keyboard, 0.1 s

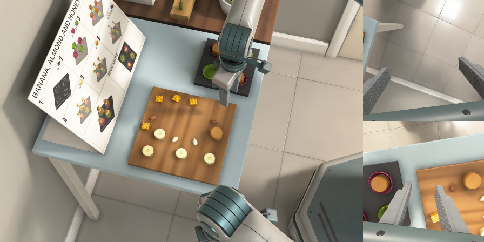R 110 1227 696, 1 100 0, -53 1 -85, 43. L 53 1047 228, 0 100 0, 27 0 -96, 128. Base. Camera 1307, -2 89 45, 100 2 0

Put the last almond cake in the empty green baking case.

R> a8 f2 s21
